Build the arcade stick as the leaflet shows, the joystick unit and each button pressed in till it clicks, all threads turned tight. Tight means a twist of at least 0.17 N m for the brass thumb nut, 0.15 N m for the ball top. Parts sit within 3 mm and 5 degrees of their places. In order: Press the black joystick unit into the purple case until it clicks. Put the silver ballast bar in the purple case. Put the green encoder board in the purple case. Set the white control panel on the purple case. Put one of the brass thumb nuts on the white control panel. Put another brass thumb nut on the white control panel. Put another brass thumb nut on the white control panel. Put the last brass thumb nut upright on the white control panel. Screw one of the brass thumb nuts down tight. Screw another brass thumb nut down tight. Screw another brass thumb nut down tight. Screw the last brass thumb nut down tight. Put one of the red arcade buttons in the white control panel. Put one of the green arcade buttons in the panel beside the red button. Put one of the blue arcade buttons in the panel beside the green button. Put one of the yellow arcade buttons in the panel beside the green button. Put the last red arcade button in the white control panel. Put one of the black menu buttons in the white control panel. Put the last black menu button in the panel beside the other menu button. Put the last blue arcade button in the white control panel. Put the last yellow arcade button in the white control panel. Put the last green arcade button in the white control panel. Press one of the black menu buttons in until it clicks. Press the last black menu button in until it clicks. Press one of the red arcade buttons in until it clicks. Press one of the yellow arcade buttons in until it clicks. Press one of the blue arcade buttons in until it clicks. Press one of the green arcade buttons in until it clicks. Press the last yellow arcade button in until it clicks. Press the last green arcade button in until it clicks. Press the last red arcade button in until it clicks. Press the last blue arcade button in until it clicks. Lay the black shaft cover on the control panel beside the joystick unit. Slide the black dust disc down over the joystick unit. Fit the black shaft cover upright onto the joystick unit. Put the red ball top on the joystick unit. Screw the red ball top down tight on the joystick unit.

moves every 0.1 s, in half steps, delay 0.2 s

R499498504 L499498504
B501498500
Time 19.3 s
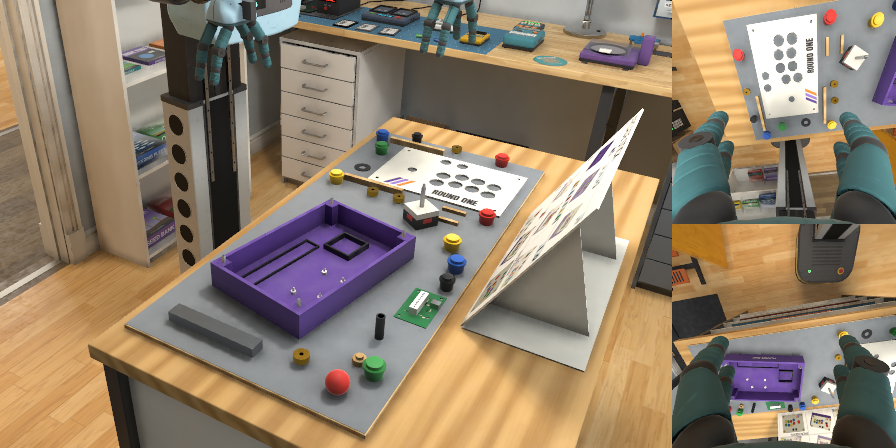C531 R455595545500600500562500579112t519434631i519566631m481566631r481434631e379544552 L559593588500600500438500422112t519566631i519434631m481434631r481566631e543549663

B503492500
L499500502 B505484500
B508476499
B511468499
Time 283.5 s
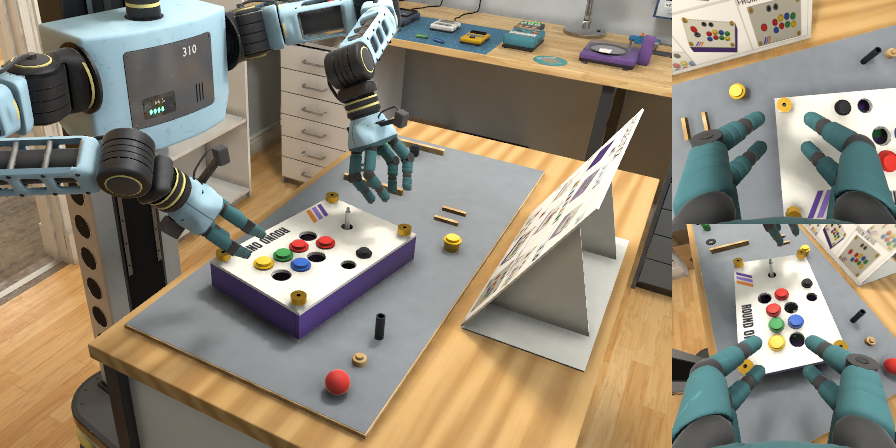C531 R466632463556571543561500421044t518470631i519530631m481530631r481470631e359596444 L527635513532588466426501433040t519528631i519472631m481473631r481528631e521581607

L534508630508518505500
L534510630508518504500
L534512630508518504500
L534514630508518504500
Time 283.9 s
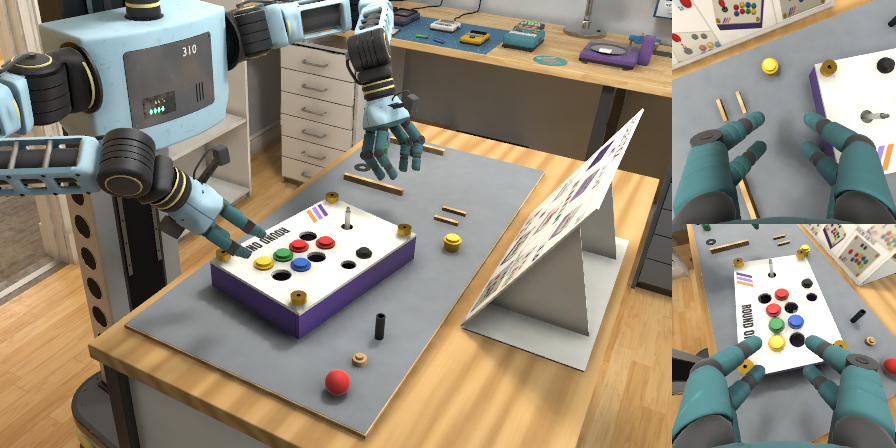C531 R466632463556571543561500421044t518470631i519530631m481530631r481470631e359596444 L533636536526590466419502442040t519528631i519472631m481472631r481528631e516587631

L533516628506520506500
L533518628506520504500
L533520628506518504500
L533520628506516504500e427536558
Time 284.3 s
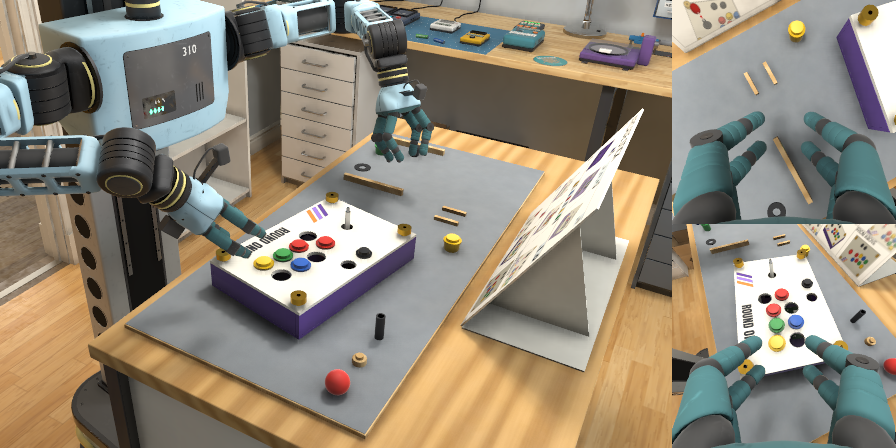C531 R466632463556571543561500421044t518470631i519530631m481530631r481470631e359596444 L539639559520592466412501452040t519528631i519472631m481472631r481528631e503594650

L533522628506516504500e431534550
L531524629505516502500e434534541
L531526627505514502500e441530532
L531528623503512503500
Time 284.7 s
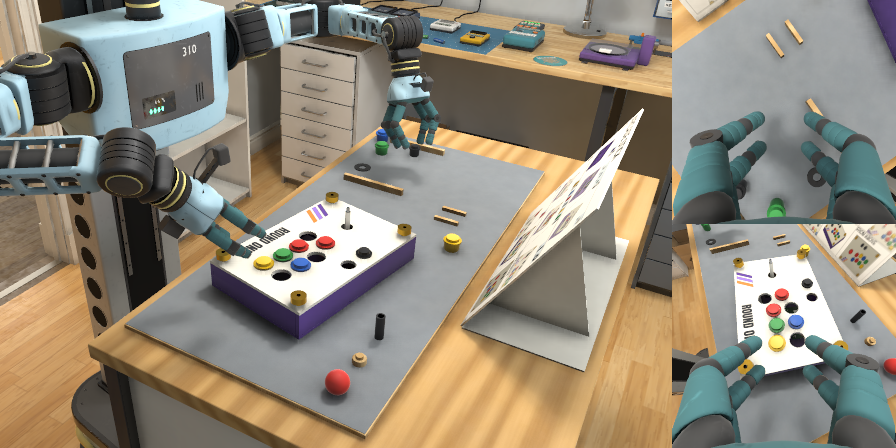C531 R466632463556571543561500421044t518470631i519530631m481530631r481470631e359596444 L545643582515593466408501462040t519528631i519472631m481472631r481528631e490601660

L528530613503510503500
L522530592503508501500
L516528569503506501500
L508518540
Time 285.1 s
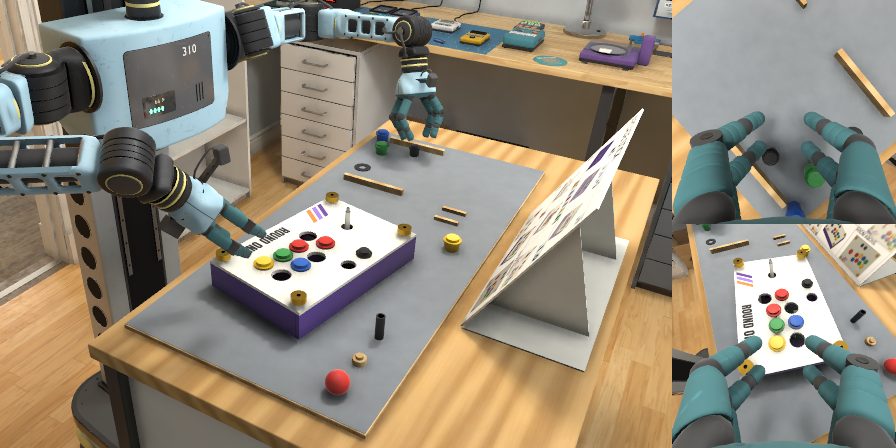C531 R466632463556571543561500421044t518470631i519530631m481530631r481470631e359596444 L550648602511594466405499468040t519528631i519472631m481472631r481528631e482604664

hold
hold
hold
hold
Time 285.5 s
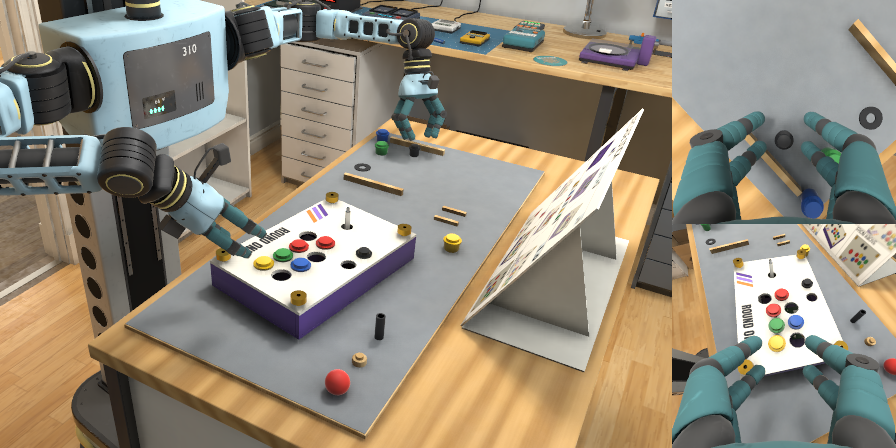C531 R466632463555571543561500421044t518470631i519530631m481530631r481470631e359596444 L552651607510594467405499470040t519528631i519472631m481472631r481528631e481604664

hold
hold
L497498499
L497498497
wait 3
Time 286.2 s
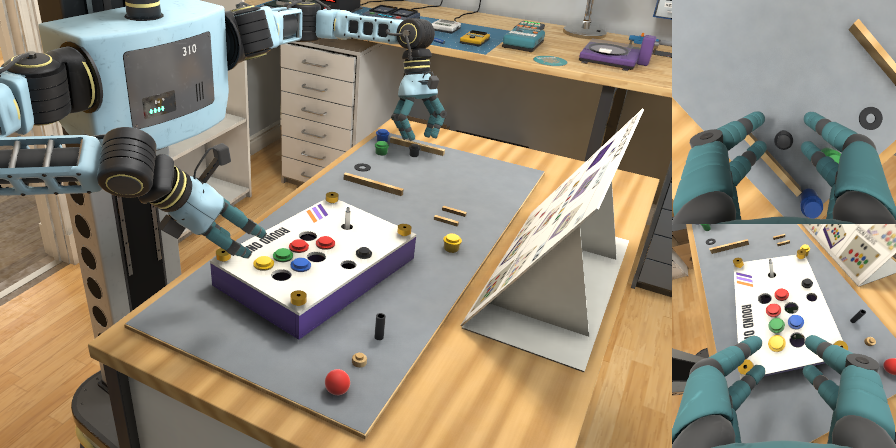C531 R466632463556571543561500421044t518470631i519530631m481530631r481470631e359596444 L552651606510594467405499470040t519528631i519472631m481472631r481528631e481604664

L498524501501500497500
L498546501
L496548501
L496532501e496504501
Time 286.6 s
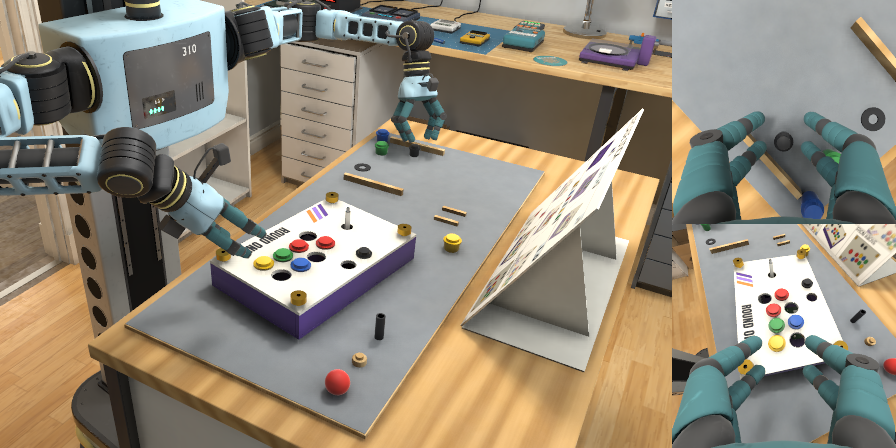C531 R466632463556571543561500421044t518470631i519530631m481530631r481470631e359596444 L552654606510594467405500470040t519528631i519472631m481472631r481528631e480604664

L496514501e496506501
L498504501e498504501
Le500502500
Lt500495500i500504500m500505500r500496500
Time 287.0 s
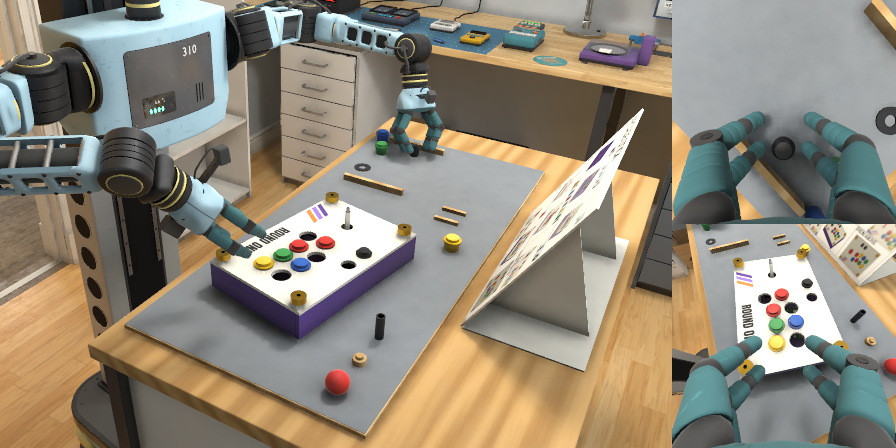C531 R466632463555571543561500421044t518470631i519530631m481530631r481470631e359596444 L551659606511594467405500470040t519528631i519472631m481472631r481528631e480604664

L498500501
Lt500495500i500504500r500496500
Lt500495500i500504500m500505500r500496500
Lt500495500i500504500m500504500r500496500
Li500504500m500504500r500496500
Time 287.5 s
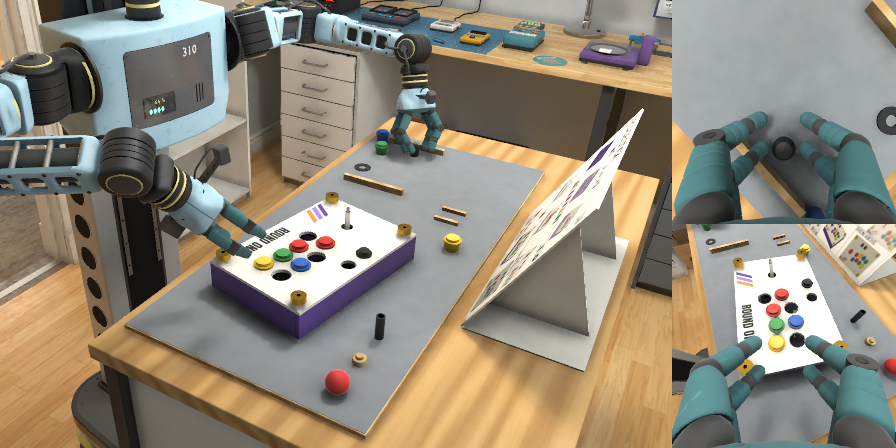C531 R466632463555571543561500421044t518470631i519530631m481530631r481470631e359596444 L551659606511594468405500470031t519523631i519476631m481477631r481524631e480605664

Lt500499500i500501500m500501500r500499500
Lt500493498i500511497m500512497r500489497
Lt500485494i500523491m500524490r500476491
Lt500479490i500531484m500533483r500468484
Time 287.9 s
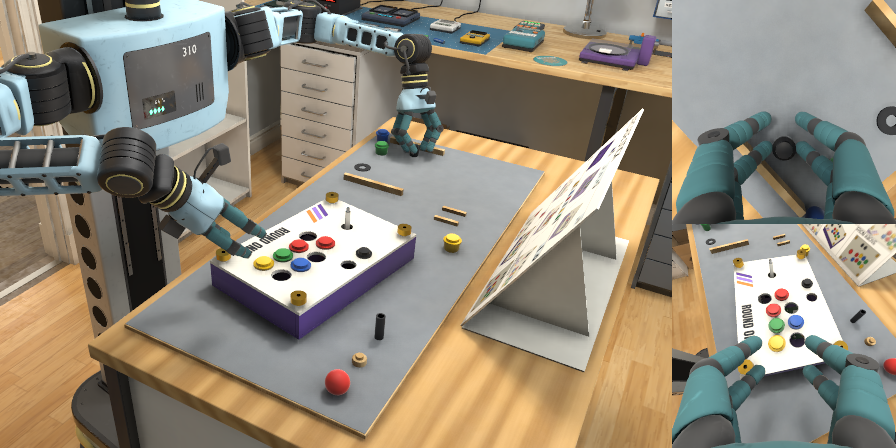C531 R466632463556571543561500421044t518470631i519530631m481530631r481470631e359596444 L551659606511594468405500470024t519519631i519479631m481479631r481521631e480605664

Lt500505502i500495503m500500501r500499501
Li500486506m500500501r500499501
hold
Lr500497500
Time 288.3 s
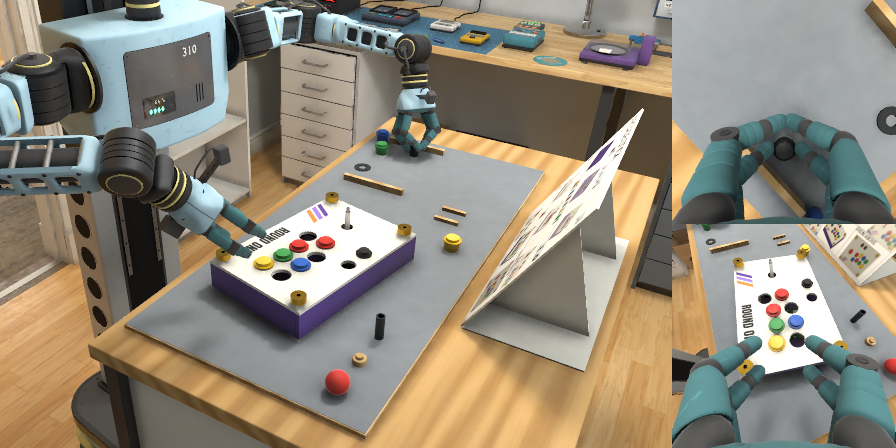C531 R466632463556571543561500421044t518470631i519530631m481530631r481470631e359596444 L551659606511594468405500470001t519510628i519493627m481481631r481520631e480605664

L497498499
L495484493r500496499
L493466481m500503499
L483456453500502500500r500496499
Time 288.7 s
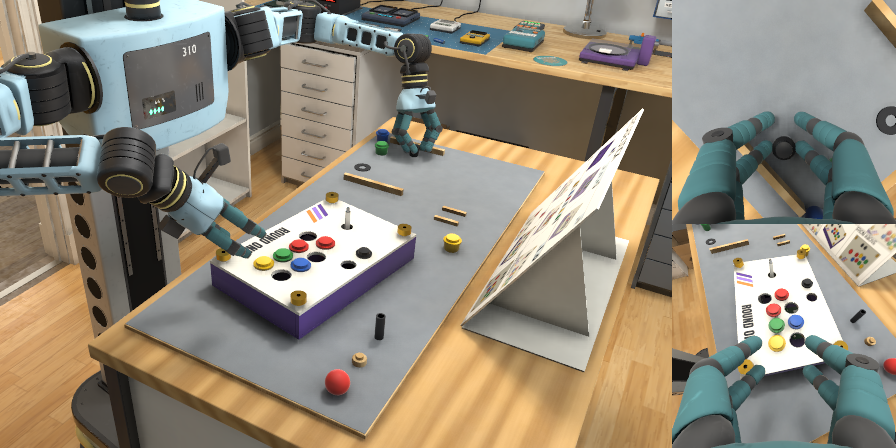C531 R466632463556571543561500421044t518470631i519530631m481530631r481470631e359596444 L551659606511594468405500470020t519518631i519482631m481480632r481520632e480605664

L472456423r500496499
L466460400500504500500m500504498r500495498
L462462388500504500500e554486472
L460466383498506501500m500505498
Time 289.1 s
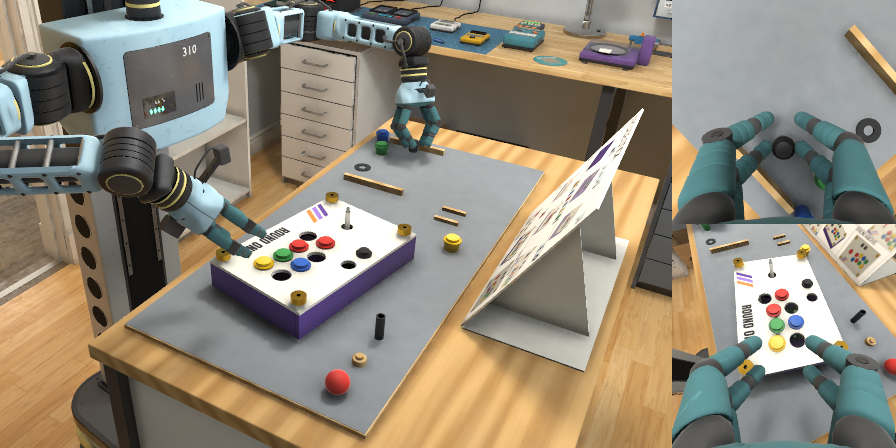C531 R466632463555572543561500421044t518470631i519530631m481530631r481470631e359596444 L548652596511594468404501470020t519518631i519482631m481480632r481520632e484602663

L459470381498506501500
L459474381498506501500m500506499r500495499
L459476379500508500500
L459476379498508501500
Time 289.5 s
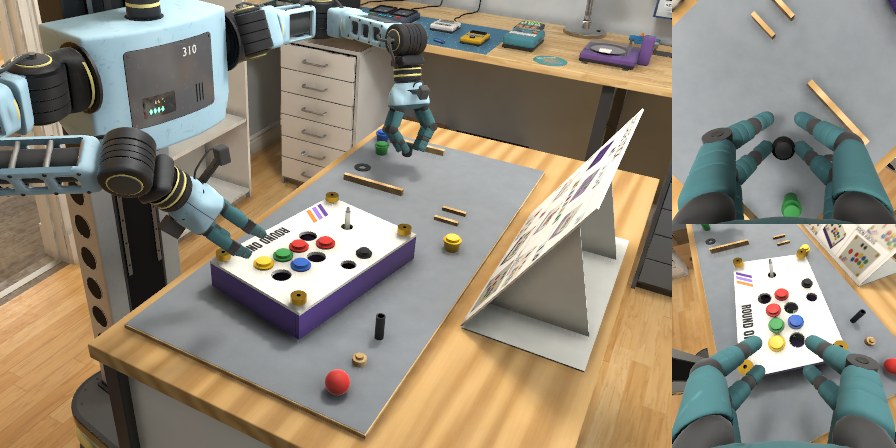C531 R466632463555572543561500421044t518470631i519530631m481530631r481470631e359596444 L542646575509594468404500474020t519518631i519482631m481480631r481520631e496598656

L460478378498508501500m500506498r500494498
L460480378497508499500
L460480378497508499500m500507498r500493498e562456407
L459482379498508501500
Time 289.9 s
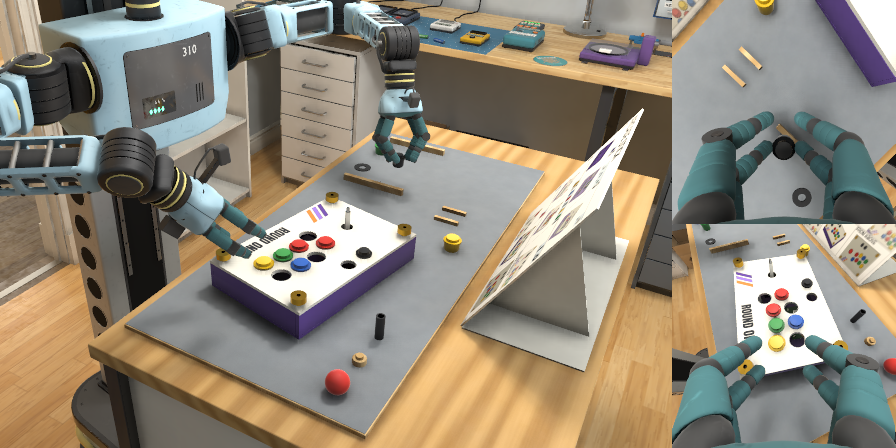C531 R466632463555572542561500421044t518470631i519530631m481530631r481470631e359596444 L535642553507594468402500478020t519518631i519482631m481480631r481520631e509591642

L460482378498508501500
L458484377498508501500r500493498
L458484377497508499500m500508498
L460486376497506499500e520470378
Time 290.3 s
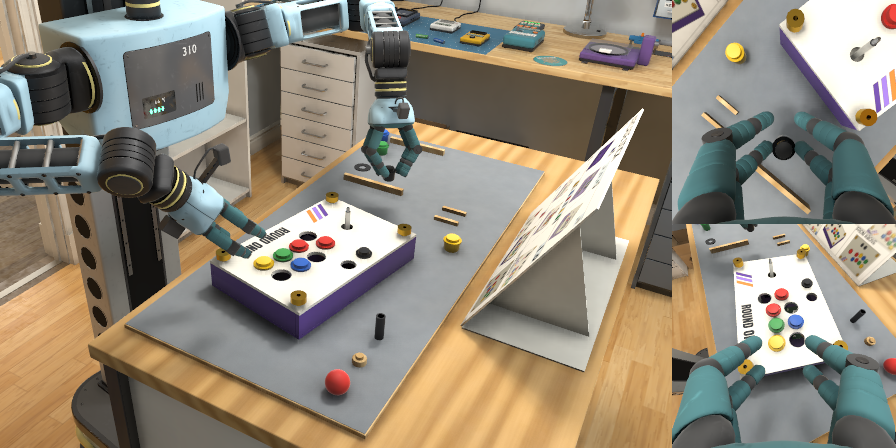C531 R466632463555572542561500421044t518470631i519530631m481530631r481470631e359596444 L527639531506594468401500483020t519518631i519482631m481480631r481520631e519584623

L460486378497506499500r500492498
L460488378497506499500m500508498
L460490378497508499500
L460494378m500509498
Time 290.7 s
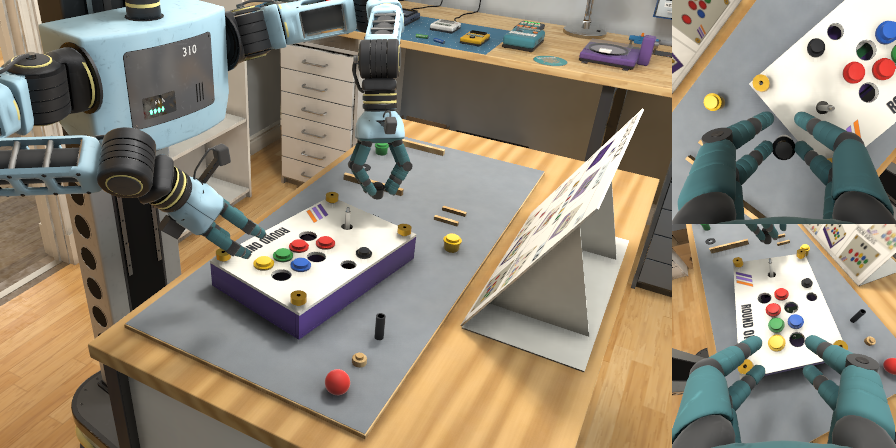C531 R466632463555572543561500421044t518470631i519530631m481530631r481470631e359596444 L520637509504594468401500487020t519518631i519482631m481480631r481520631e521579600

L460496378496506499500r500491498
L462500382
L465506391496504499500
L471514415r500491497
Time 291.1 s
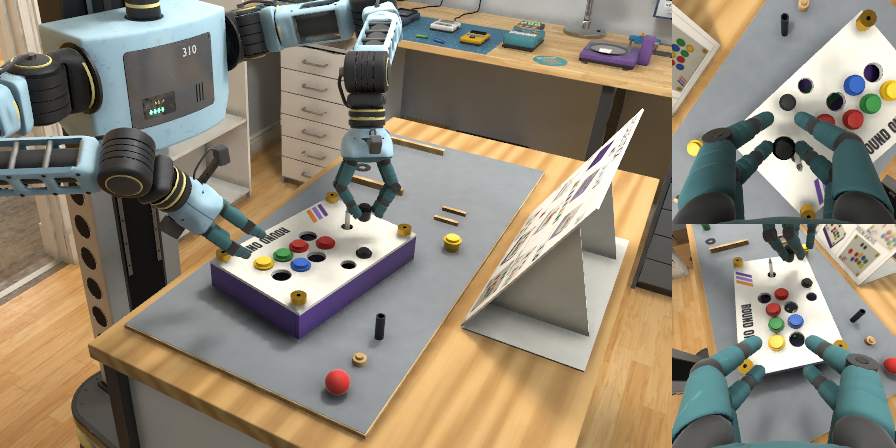C531 R466632463555572543561500421044t518470631i519530631m481530631r481470631e359596444 L513636486503594467400500491020t519518631i519482631m481481632r481520632e517580578

L480518439497502499500m500509497e469510439
L490514467r500490497
Lm500510497
Lr500490497
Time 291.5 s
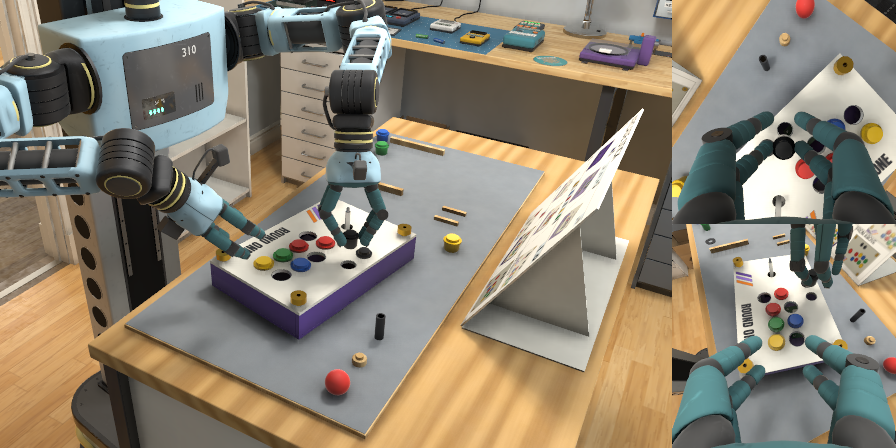C531 R466632463556571543561500421044t518470631i519530631m481530631r481470631e359596444 L508639471502594467400500493020t519518631i519482631m481480632r481520632e512582566

hold
Lr500490496
L501500502m500510496
hold
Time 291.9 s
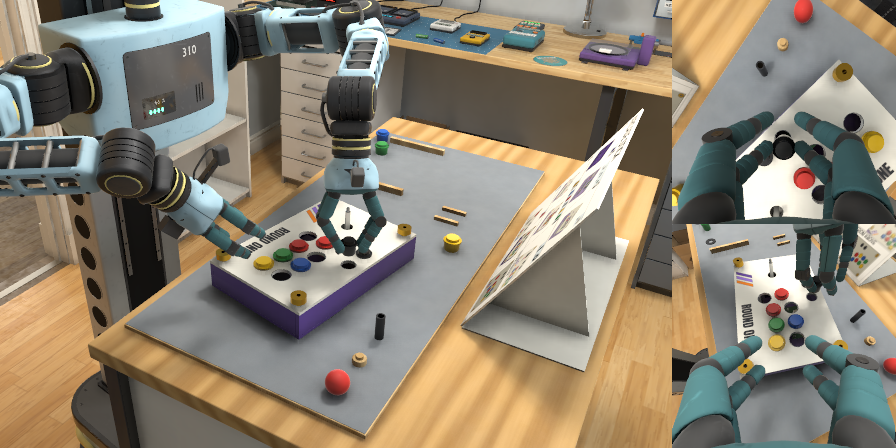C531 R466632463556571543561500421044t518470631i519530631m481530631r481470631e359596444 L508639470502594466400500493020t519518631i519482631m481481632r481519632e512582566

Lm500511496r500489496
hold
hold
hold
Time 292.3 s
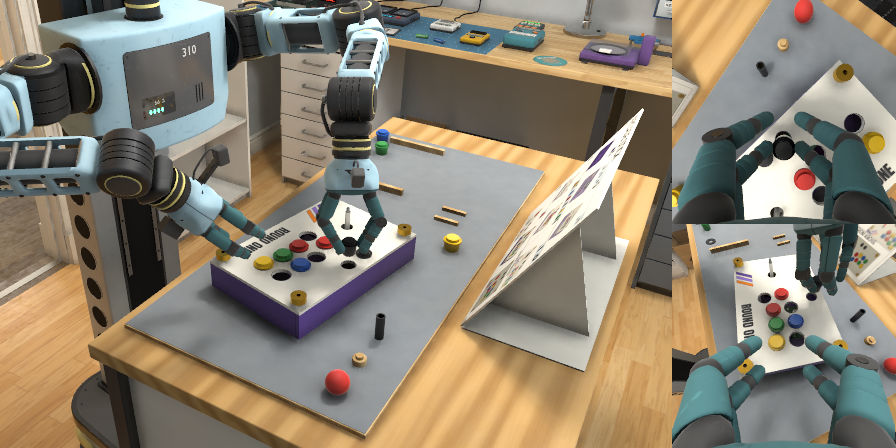C531 R466632463556571543561500421044t518470631i519530631m481530631r481470631e359596444 L508639470503594466400500493020t519518631i519482631m481481631r481519631e512582566

hold
L500498506
hold
Lm500512496r500488496
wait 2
L501512504497500499500
L501524504
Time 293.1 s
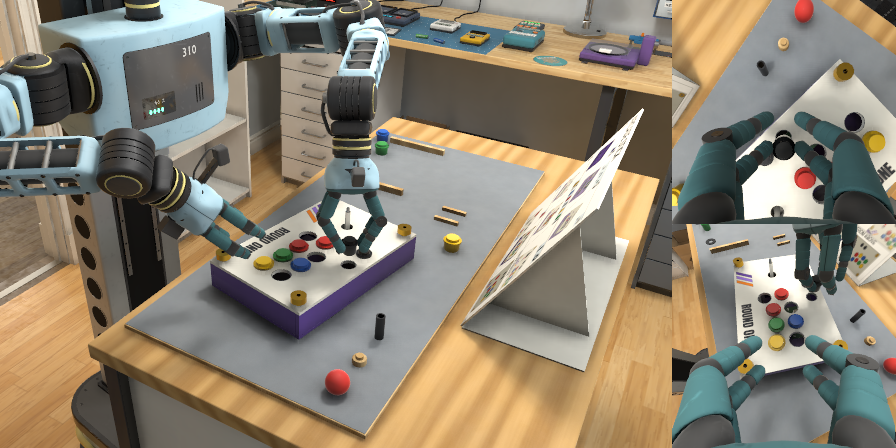C531 R466632463556571543561500421044t518470631i519530631m481530631r481470631e359596444 L508639471503594466400500493020t519518631i519482631m481481631r481519631e512582566

L501526504
L501522504
L499518504m500513496r500487496
L499516504
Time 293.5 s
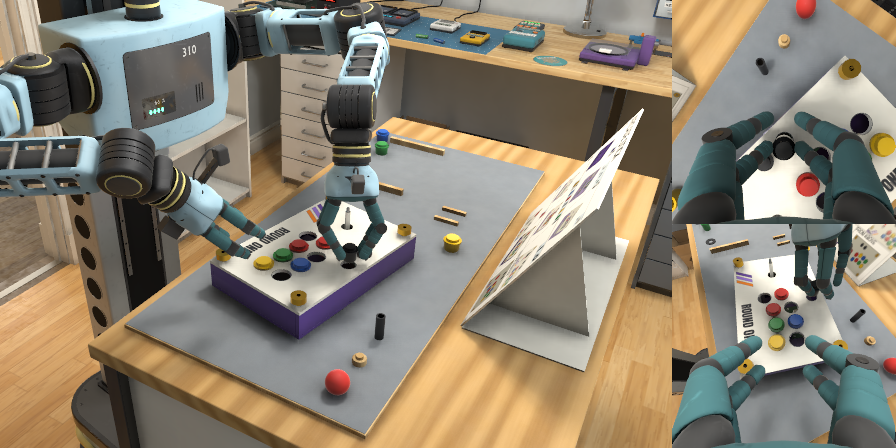C531 R466632463556571543561500421044t518470631i519530631m481530631r481470631e359596444 L508644471503594465400501493020t519518631i519482631m481481631r481519631e512583566

L499514503
L499512503t500506500i500494500m500507497r500493497
Lt500509500i500491500m500503497r500497498
Lm500501498r500498498
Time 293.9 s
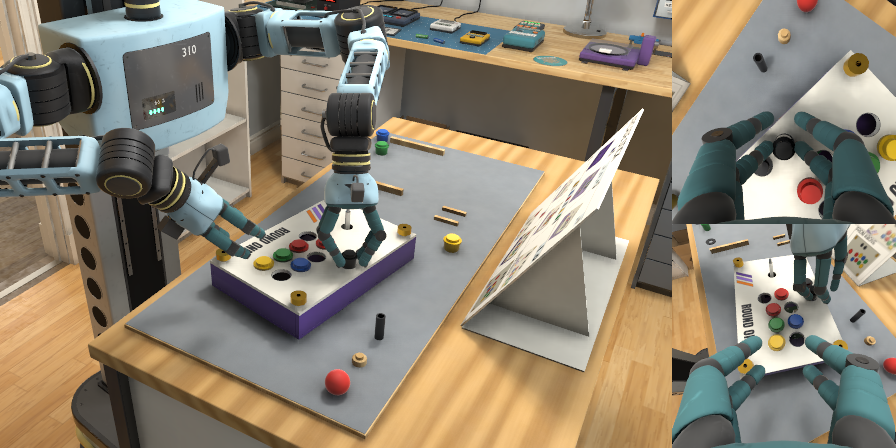C531 R466632463556571543561500421044t518470631i519530631m481530631r481470631e359596444 L508647471503594465400501493022t519519631i519481631m481481631r481519631e513585566

L501500504m500500498r500499498
Lm500499499r500500499
Lm500498499r500502499
Lm500497500r500502500
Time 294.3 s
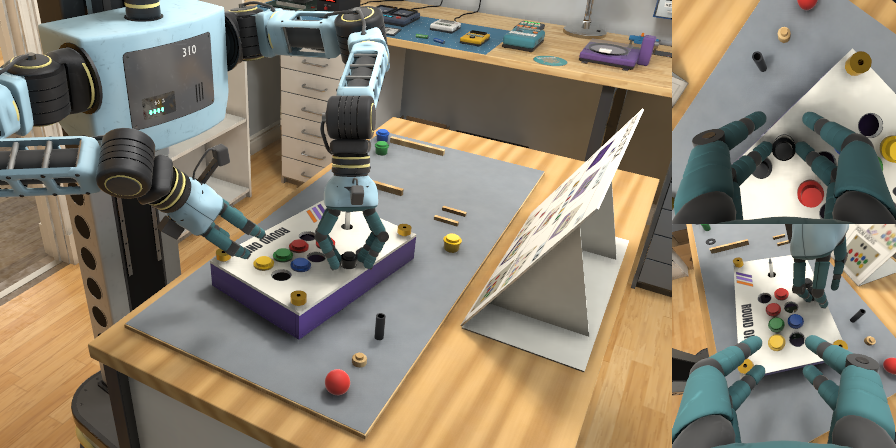C531 R466632463556571543561500421044t518470631i519530631m481530631r481470631e359596444 L508647471503594465400501493038t519527631i519473631m481479629r481521630e513585566

Lm500496501r500503500
Lm500495502r500504501
Lr500505502
hold
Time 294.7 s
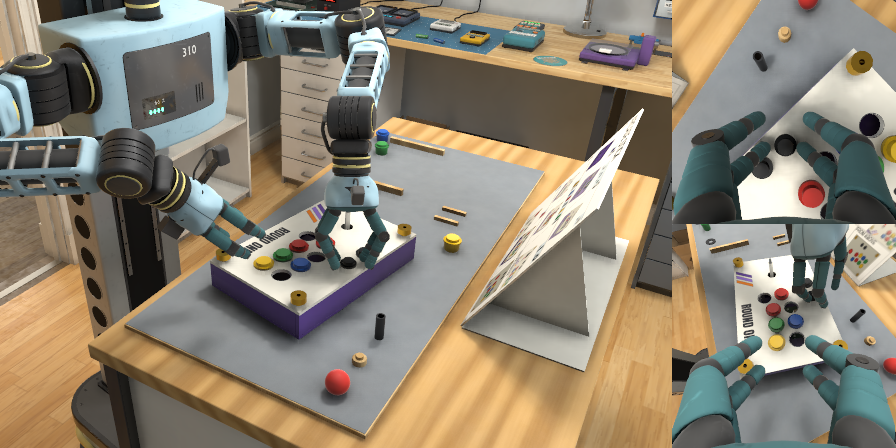C531 R466632463556571543561500421044t518470631i519530631m481530631r481470631e359596444 L508647471503594465400501493038t519527631i519473631m481475630r481524630e513585566

Lr500502501
L501496502
L504482501
L513466502
L538452516498498501500
L562448542497494499500
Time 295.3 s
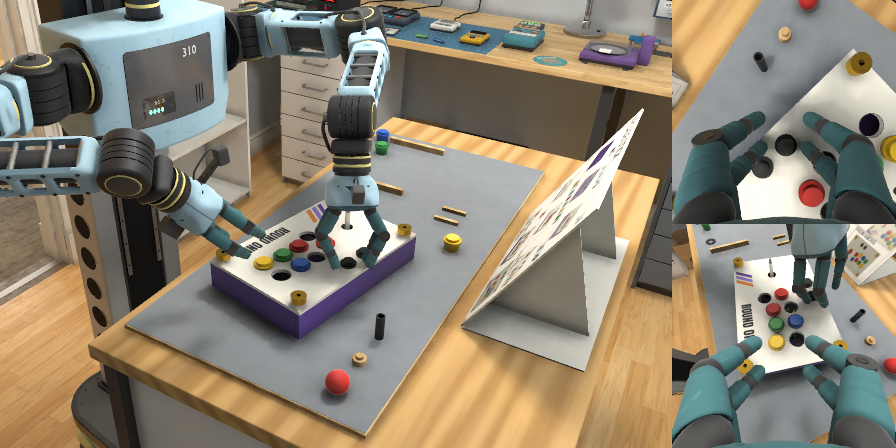C531 R466632463556571543561500421044t518470631i519530631m481530631r481470631e359596444 L509645471503594465400501493038t519527631i519473631m481473631r481527631e513584566

L575456579497492499500
L575468613499490498500t500504500i500496500m500496500r500504500
L566480638499488498500
L558488649497484499500m500496500e527492641
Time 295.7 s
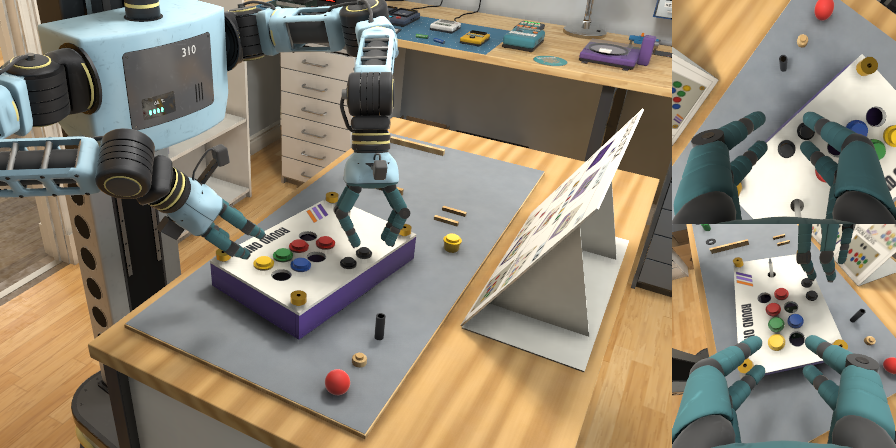C531 R466632463556571543561500421044t518470631i519530631m481530631r481470631e359596444 L520637479505593464401501489038t519527631i519473631m481473631r481527631e518581579

L548496653497484499500e514498646
L541502655497482499500
L537506657497482499500
L533508658497482499500
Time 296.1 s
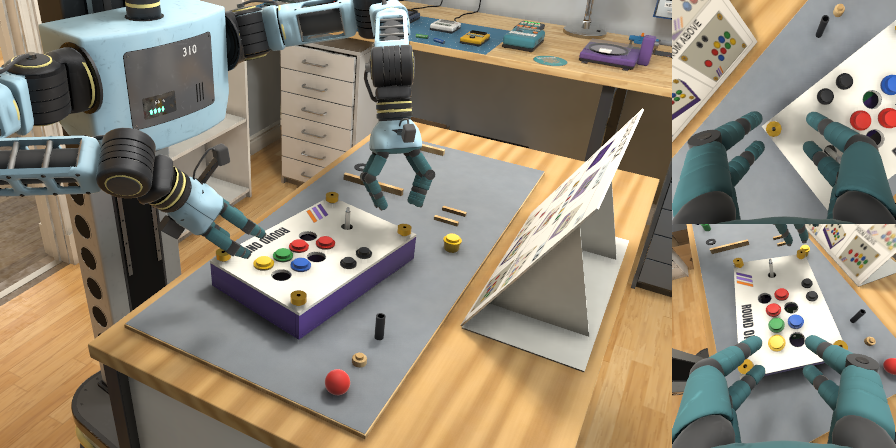C531 R466632463556571543561500421044t518470631i519530631m481530631r481470631e359596444 L530635505510592462402502480045t519531631i519469631m481470631r481530631e521581606

L532510659497482499500
L527512658497480499500
L523516658497480499500
L521516658497480499500
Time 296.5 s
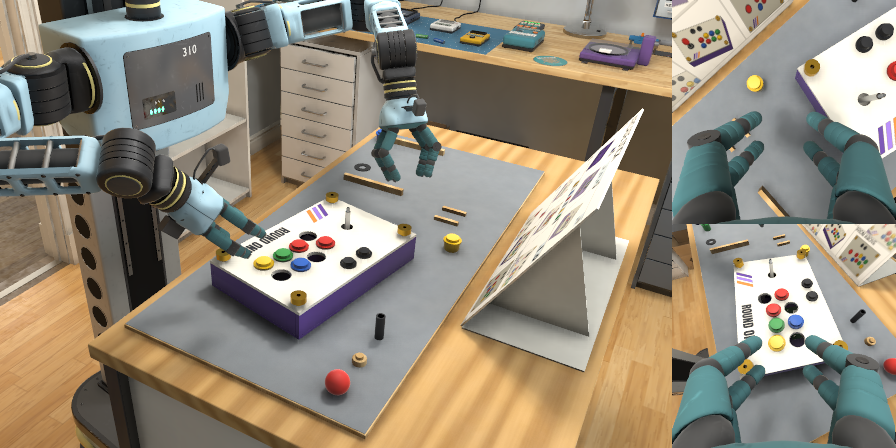C531 R466632463556571543561500421044t518470631i519530631m481530631r481470631e359596444 L537636533516591460405503469046t519531631i519469631m481469631r481530631e514588634

L517518660497482499500
L515518660496482499500e384562597
L513520659496482499500e375564583
L508520659496482499500e371562566
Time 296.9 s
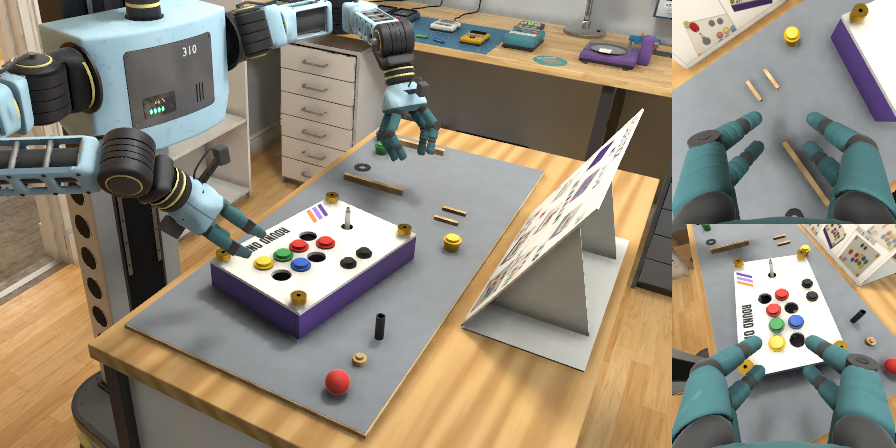C531 R466632463556571543561500421044t518470631i519530631m481530631r481470631e359596444 L541639562522589460409503458046t519531631i519469631m481469631r481530631e496598656

L504522658496482499500e369554549
L499524658496484499500e374548533
L493526658496486499500e376540521
L488526655497486499500e384534510
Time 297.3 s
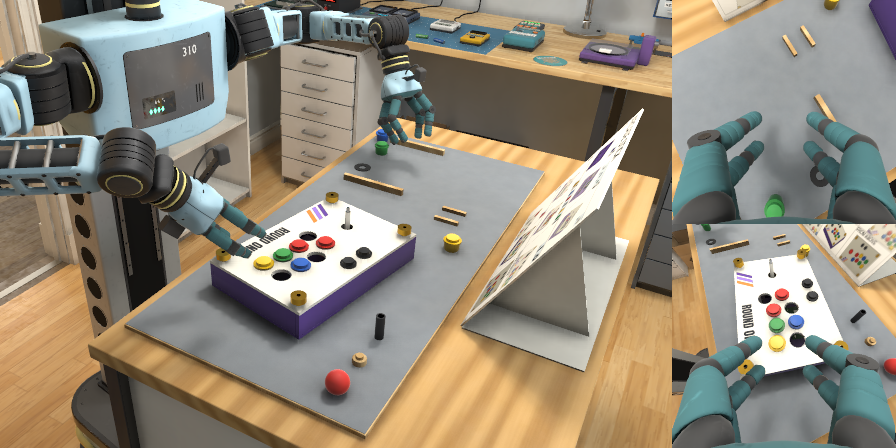C531 R466632463556571543561500421044t518470631i519530631m481530631r481470631e359596444 L543642590527587458415501448046t519531631i519469631m481469631r481530631e472609666

L477526642497488499500e396526501
L470524623497490499500e409520495
L464522594e427514492
L462518567500496500500e442508491
